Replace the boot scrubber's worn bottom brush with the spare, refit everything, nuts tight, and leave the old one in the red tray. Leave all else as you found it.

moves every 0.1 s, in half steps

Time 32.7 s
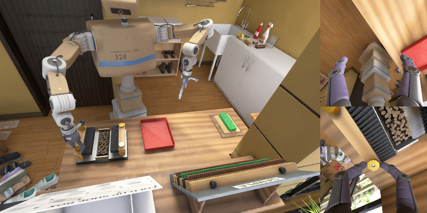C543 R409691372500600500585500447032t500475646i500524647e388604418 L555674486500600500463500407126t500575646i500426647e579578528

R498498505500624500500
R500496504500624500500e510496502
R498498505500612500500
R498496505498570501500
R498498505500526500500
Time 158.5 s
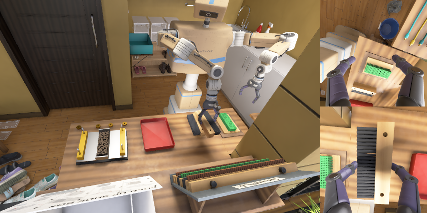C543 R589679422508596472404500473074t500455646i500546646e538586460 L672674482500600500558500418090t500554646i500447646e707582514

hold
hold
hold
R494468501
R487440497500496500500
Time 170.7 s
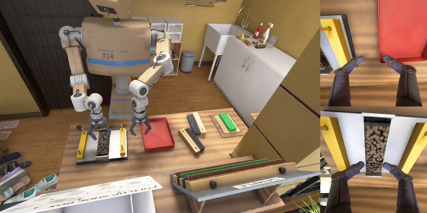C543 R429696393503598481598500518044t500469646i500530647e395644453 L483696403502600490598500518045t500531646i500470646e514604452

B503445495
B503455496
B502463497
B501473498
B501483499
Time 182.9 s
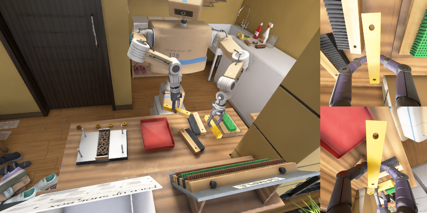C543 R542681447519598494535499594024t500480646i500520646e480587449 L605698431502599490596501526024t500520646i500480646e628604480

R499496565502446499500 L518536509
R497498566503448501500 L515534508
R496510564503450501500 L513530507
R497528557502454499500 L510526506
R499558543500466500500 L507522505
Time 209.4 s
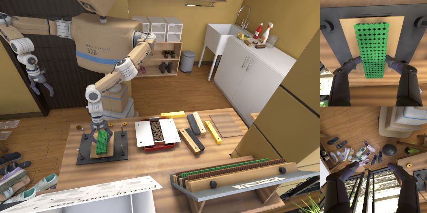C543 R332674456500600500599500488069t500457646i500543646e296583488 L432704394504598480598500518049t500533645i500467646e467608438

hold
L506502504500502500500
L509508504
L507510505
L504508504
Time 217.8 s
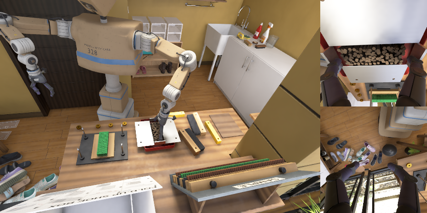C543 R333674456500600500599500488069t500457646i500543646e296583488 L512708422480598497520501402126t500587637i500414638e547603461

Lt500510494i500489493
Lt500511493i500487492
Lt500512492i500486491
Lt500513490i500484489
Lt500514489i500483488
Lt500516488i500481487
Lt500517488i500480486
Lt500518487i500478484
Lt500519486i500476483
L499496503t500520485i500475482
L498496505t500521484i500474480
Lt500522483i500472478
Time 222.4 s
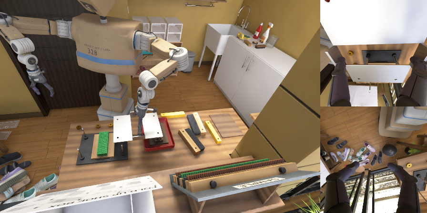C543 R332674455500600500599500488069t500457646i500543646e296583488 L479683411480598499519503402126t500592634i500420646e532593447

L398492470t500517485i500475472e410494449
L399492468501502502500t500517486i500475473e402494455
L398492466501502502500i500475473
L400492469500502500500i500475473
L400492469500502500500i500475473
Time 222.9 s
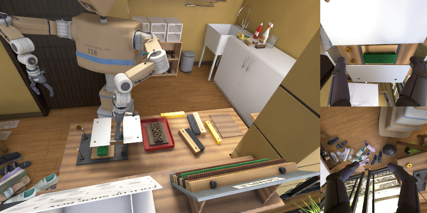C543 R332674455500600500599500488069t500457646i500543646e296583488 L451682402480598502517505402126t500591634i500420645e506593436

L402492469500502500500i500475473
L412494472500502500500i500475473
L427494478i500475473
L458502487498500501500t500517487i500475473
L484512495i500475473
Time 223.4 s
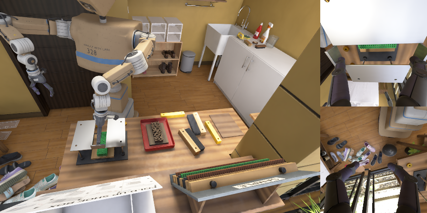C543 R332674456500600500599500488069t500457646i500543646e296583488 L432683395480598503515506401126t500591635i500420645e481595434

L503512501i500476473
L505502502i500476473
L504496503t500516487i500476473
Li500476473
Lt500515488i500476473
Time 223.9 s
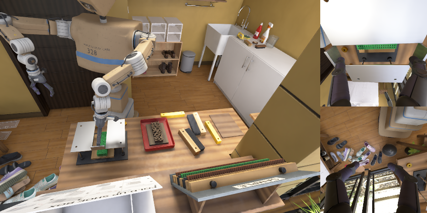C543 R332674456500600500599500488069t500457646i500543646e296583488 L432685395480598502516506401126t500590635i500419645e480597434

Lt500515488i500476473
Li500477473
Lt500515489i500477474
Lt500515489i500478474
Li500478474
Li500478474
Lt500515490i500478474
Li500478474
Lt500514490i500478474
Lt500515489i500478474
Li500478474
Li500479475
Li500479474
Lt500516488i500479474
Li500479474
Lt500517488i500479474
Li500479474
Li500479474
Li500478474
Li500478474
Li500478474
Lt500517487i500478474
Li500478474
Li500479474
Li500479474
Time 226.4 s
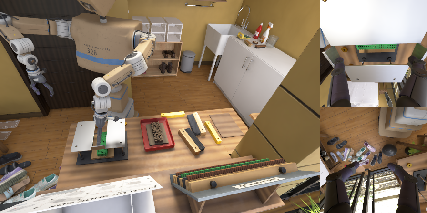C543 R332674456500600500599500488069t500457646i500543646e296583488 L432685395480598502516506401126t500588636i500417644e480597434

Li500479474
Li500479474
Li500479474
Li500479474
Lt500517488i500479475
Li500479474
Li500478474
Li500478475
Li500478474
L504496504i500478474
L504500504498500501500i500478474
L505504502t500516488i500478475
L507504501497498499500i500478475
L506504504496498500500i500479475
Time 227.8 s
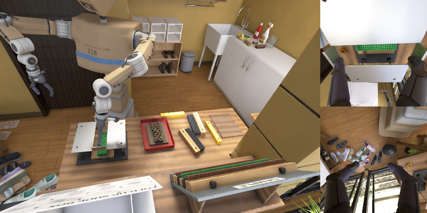C543 R332674456500600500599500488069t500457646i500543646e296583488 L433687395480598501516504401126t500588636i500417644e481598434

L504504504i500479475
L504504503i500479475
L504504503i500479475
L502504504i500479475
L504504503i500479475
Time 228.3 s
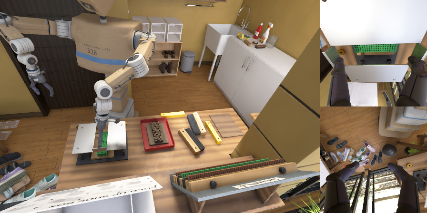C543 R332674456500600500599500488069t500457646i500543646e296583488 L433690395479598500516503401126t500588636i500417644e481599434

Li500479475
L504498504i500479475
Li500479475
Li500479475
Li500479475
L502496504i500479475
L502512504i500479475
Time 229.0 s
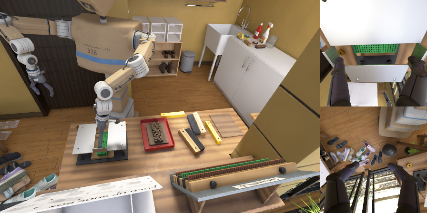C543 R332674456500600500599500488069t500457646i500543646e296583488 L433690395479598500516503401126t500588636i500417644e481600434

L502530504t500517488i500479475
L504540503i500479475
L502540504i500479474
L503542505500500500500i500479474
L504540503i500479474
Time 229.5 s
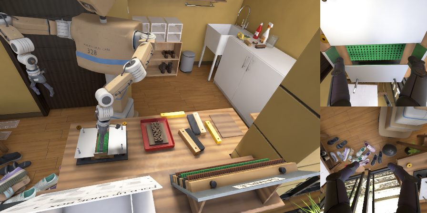C543 R332674456500600500599500488069t500457646i500543646e296583488 L433702395479598500516504401126t500588636i500417644e478608435

L504536503i500479474
L504528503i500479474
L503518505i500479474
L502510504t500517487i500479474
Lt500517487i500479474
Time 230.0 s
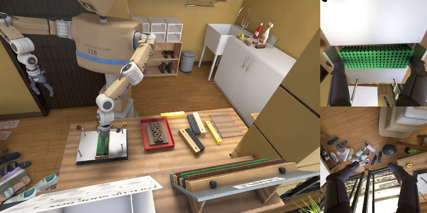C543 R332674456500600500599500488069t500457646i500543646e296583488 L433709395479598501516504401126t500588636i500416643e474614437

Li500479475
Li500479475
Li500480475
Li500480475
Li500480475
Li500480475
Li500480475
Lt500518487i500480475
Li500480475
Li500480475
Li500480475
Li500480475
Li500480475
Li500480475
Li500480475
Li500480475
Li500480475
Li500480475
Li500480475
Li500480475
Lt500519488i500480475
Li500480475
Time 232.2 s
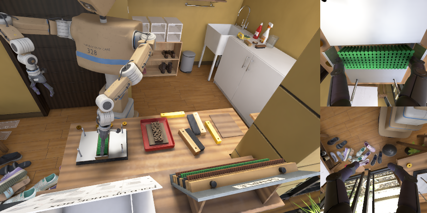C543 R332674456500600500599500488069t500457646i500543646e296583488 L433709395479598501516505401126t500587637i500416643e473614437

Li500480475
Li500480475
Lt500518486i500480475
Li500480475
Lt500507497i500489485
L504504504t500506499
L504502503t500503500i500488485
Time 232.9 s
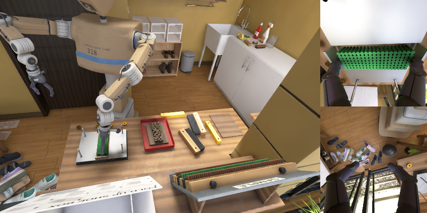C543 R332674456500600500599500488069t500457646i500543646e296583488 L433710395479598501516504401126t500589638i500417639e473614437

L504496500t500498501i500489491
Lt500495503i500497501
L505494502t500495502i500500502
L504492504t500496502i500502503
hold
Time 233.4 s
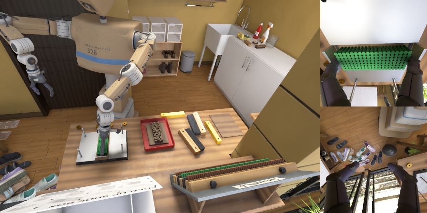C543 R332674455500600500599500488069t500457646i500543646e296583488 L433709394480598500516503401126t500585640i500413637e473614437

hold
hold
hold
L503484505
L503472505
L503460505i500503502
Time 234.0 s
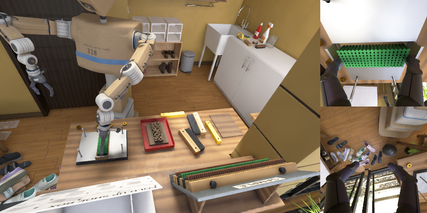C543 R332674456500600500599500488069t500457646i500543646e296583488 L433707394480598500516504401126t500584641i500415639e475612437

L503456505t500502499i500500501
L504470504t500503498
L504486504
hold
hold
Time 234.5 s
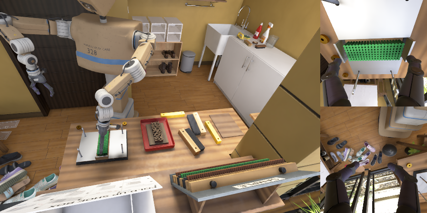C543 R332674456500600500599500488069t500457646i500543646e296583488 L433701394480598500516503401126t500586639i500415640e477608435

hold
L502498504
hold
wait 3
L504498504
L507498505
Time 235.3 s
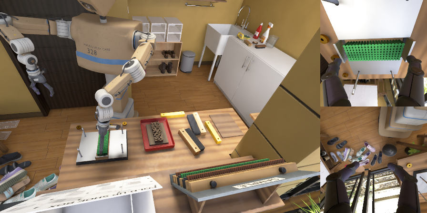C543 R332674456500600500599500488069t500457646i500543646e296583488 L433701394480598500516504401126t500586639i500415640e477608435

L508498507
hold
hold
R505498502500498500500t500502500i500499500 Lt500497501i500502501
R519506502502488499500t500512500i500488500 L502496504500490500500t500487507i500513507
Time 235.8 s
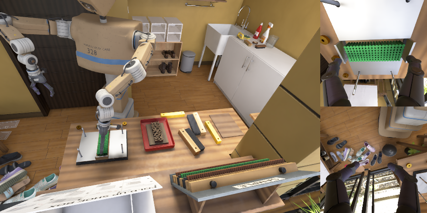C543 R333674456500600500599500489067t500458646i500542646e296583488 L434701394480598500517504402126t500584640i500416640e478608435

R537514502504474500500t500511499i500483498 L500494504498478501500
R561524501505456502500t500503500i500497500 L498492505498466501500t500491505i500511505
R580534500507442501500t500503500i500496500 L497490504498454501500t500494502i500510502
R593540503510432502500t500519496i500475493 L496490504496444502500t500495500i500513500
R595540502508430503500t500503501i500498501 L496490504496440502500t500495500i500512500
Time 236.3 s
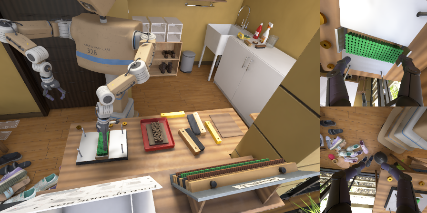C543 R351683456497600507593500537026t500477644i500520644e309586474 L432699394481598490554502416116t500569646i500437647e483608435

R599544502509428504500t500497501e610524430 L493488504496436502500t500491500i500511500
R597544503507430505500i500512503e620524440 L493488504496436502500t500490500i500512500
R596542504507430505500 L491490504498438501500t500491500i500512500
R595540502505430506500 L491490504497440499500t500493500i500512500
R586538502504436507500 L493490504497448499500t500493500i500512500
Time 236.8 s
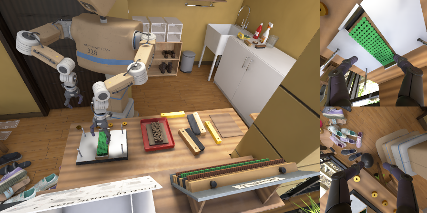C543 R376695456486599509551500586044t500469646i500530647e341594460 L430697394489597478591501458085t500556647i500454647e481611435

R576534505503444505500 L493490504497458499500t500493499i500512500
R553522503502462504500 L495492503497470499500t500492500i500512500
R532512502501476502500 L496494504500480500500t500491500i500506500
R513504503498488501500 L497496504500492500500t500491500i500505500
L499498503t500491500i500504500
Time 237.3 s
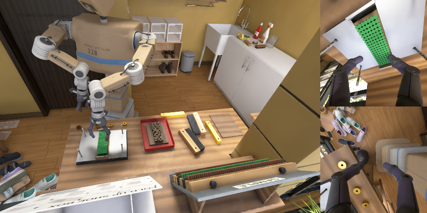C543 R386700456481598505527500596044t500469646i500530647e359598459 L429696394494597476597500477059t500542646i500467647e477611436

Lt500489500
Lt500496500i500507499
Lt500483496i500527492
Lt500495499i500506499
L499496503t500499501i500492502
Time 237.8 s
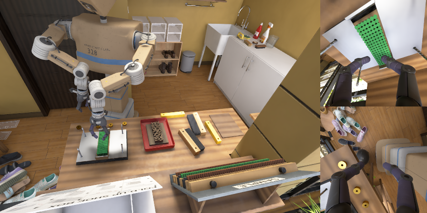C543 R386700456481598505527500596044t500469646i500530647e359598459 L429697394494597476597500477029t500528645i500482644e477611436

R498498501 L497496504
L497496504t500502501
hold
Li500499500
hold
B499503502
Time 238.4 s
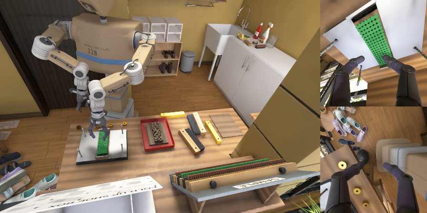C543 R386700456481598505527500596044t500469646i500530647e359598459 L429696394494597476597500477044t500531646i500470647e477611436

B497511506
L504496503500498500500 B494522513
R506496504 B491533520
B488543526
B486550530
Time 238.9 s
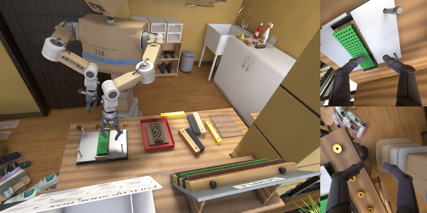C543 R404700455481598504522500598044t500469646i500530647e377598457 L450696396496597476599500483044t500531646i500470647e496611440

B484555534
B484558535
B484557535
B484556534
B485550530
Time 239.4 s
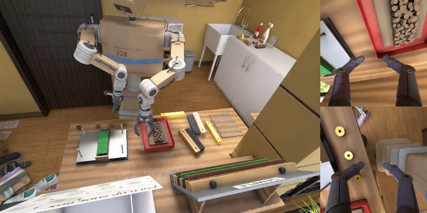C543 R444700458480598502509500600044t500469646i500530647e416598456 L497696404499597475600500496044t500531646i500470647e536611454

B488542525
B491533520
B495521513
B498510506
B500508505
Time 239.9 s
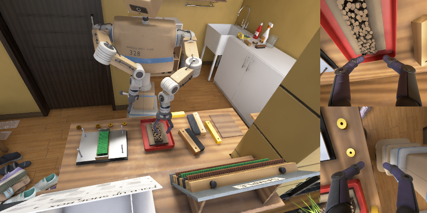C543 R464700461480598500503500600044t500469646i500530647e435598457 L520696411500597475600500502044t500531646i500470647e555611463

B501517510
B501530517
B501542524
B501552531
B502560536
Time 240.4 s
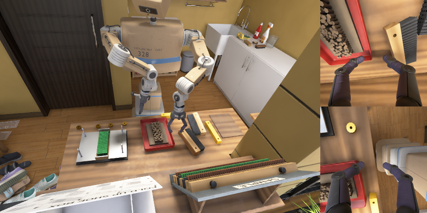C543 R486700461480598499496500600044t500469646i500530647e460598455 L547696415502597476600500509044t500531646i500470647e579611470

B502562537
B502563537
B501561536
B501555532
B501546527
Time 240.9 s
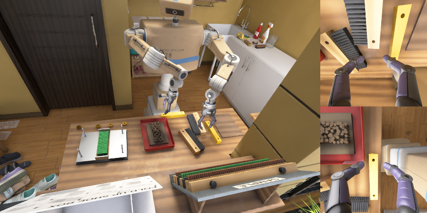C543 R529700464480598496483500598044t500469646i500530647e503598455 L595696427505597476597500522044t500531646i500470647e619611486

B501535522
B501523514
hold
hold
hold
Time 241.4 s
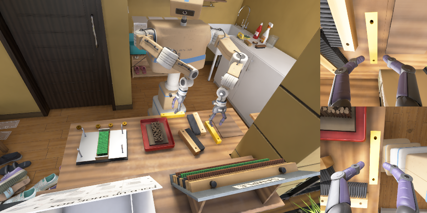C543 R542700467481598495478500598044t500469646i500530647e516598456 L609696432506597476596500527044t500531646i500470647e630611492

hold
hold
hold
hold
hold
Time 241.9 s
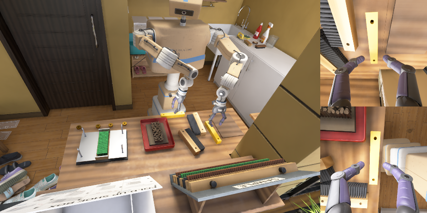C543 R542700467481598495478500598044t500469646i500530647e517598456 L609696432506597476596500527044t500531646i500470647e631611492

R497518504 L497522504
R496538506 L498548505
R497546504 L500562504
R497546504 L498564505
R497538504e497542504 L497550504
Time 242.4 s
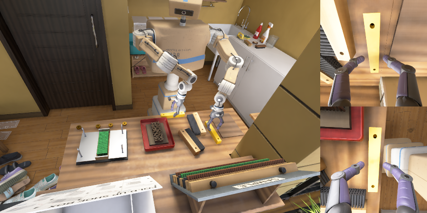C543 R542710467480598496478500598044t500469646i500530647e518606458 L609709433506597477596500527044t500531646i500470647e627619493

R499526503e495538503 L497532504
R498512501 L499514503
hold
R498498501
hold
Rt500504500i500495500 Lt500494500i500506500
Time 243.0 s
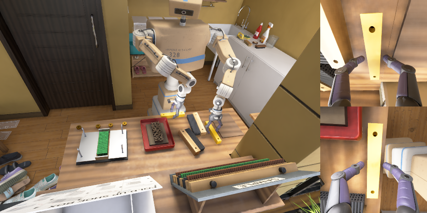C543 R542714467481598496478500598044t500469646i500530647e517610458 L609714433507597476596500527044t500531646i500470647e625621493

hold
Rt500504500i500495500 Lt500494500i500506500
Rt500504500i500495500 Lt500494500i500506500
Rt500504500i500495500 Lt500494500i500506500
Rt500504500i500495500 Lt500494500i500506500
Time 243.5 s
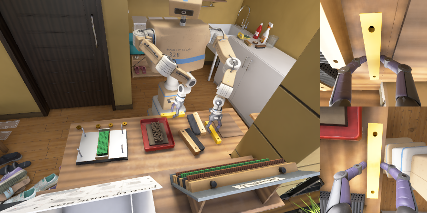C543 R542714467481598496478500598030t500476646i500523647e517610458 L609714433507597476596500527028t500522647i500478647e625621493

Rt500504500i500495500 Lt500496498i500506498
Rt500501501i500499500 Lt500491496i500515494
Rt500505499i500491497 Lt500485494i500523490
Rt500511496i500482493 Lt500483493i500524489
R499494503t500516493i500475489 Lt500483493i500524490
R499472503i500477490 L497490504
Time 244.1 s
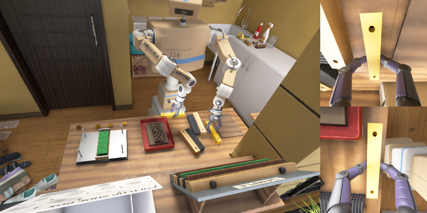C543 R542714467481598496478500598024t500479646i500520646e517610458 L609714433507597476596500527024t500520646i500480646e625621493

R498444501t500516494i500476490 L497484504
R499418498502496499500 L497478504
R501402493502490499500e491418491 L498474505e501494497
R501398479500480500500e495404498 L496470504500498500500e505486497
R502408468499468503500e490412503 L492468506500496500500
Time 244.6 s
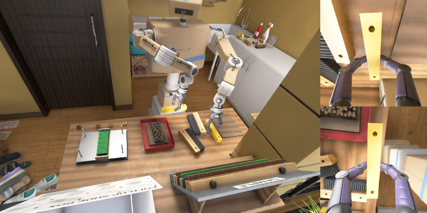C543 R542690464482598493468501595024t500479645i500520646e514588455 L608708433507597476596500528024t500520646i500480646e628618492

R505430457501456502500 L491464504500494500500
R507456447501450502500 L489462505
R507478443500448500500 L491462504500496500500
R505488444500446500500 L491460504500494500500
R505492444500446500500 L489460505500494500500
